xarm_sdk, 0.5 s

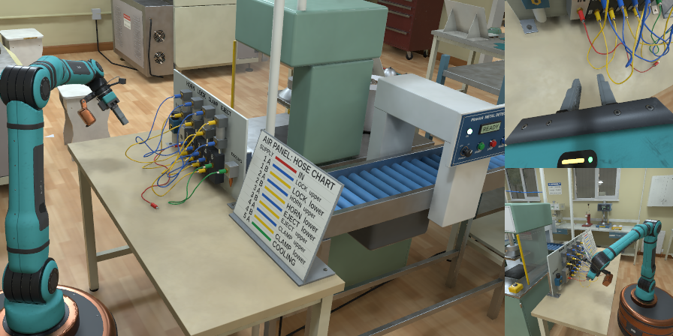R 641 303 168, 28 -52 -80, -40 -83 40, 31. Camera -535 -1412 984, 67 59 -44, 68 -73 5
arm.set_servo_cartesian([641.4, 303.3, 168.1, 153.7, -26.2, -13.2])
arm.set_gripper_position(237)

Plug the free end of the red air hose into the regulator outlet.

arm.set_servo_cartesian([510.5, 236.9, 187.1, 174.7, -26.0, -43.9])
